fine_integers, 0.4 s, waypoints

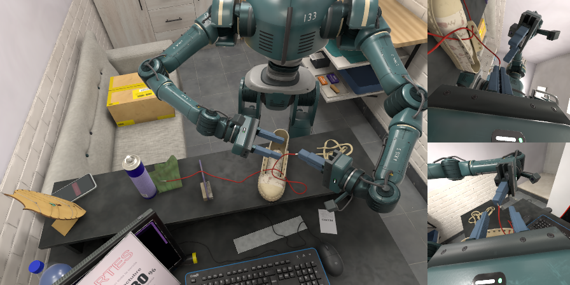R 487 3 172, 10 96 -27, 99 -11 -2, 44. L 494 76 160, -56 -81 -15, -4 -15 99, 2. Base. Camera 951 -30 785, -59 -19 -79, -20 98 -9
48738,316,17209,-15029,-13273,-11209,4425,49413,7557,15961,16763,-4804,-4842,191,0,0,0

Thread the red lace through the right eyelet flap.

49087,2631,17409,-14528,-12812,-11837,4425,49100,7086,15561,16543,-4417,-4979,31,-11,17,0
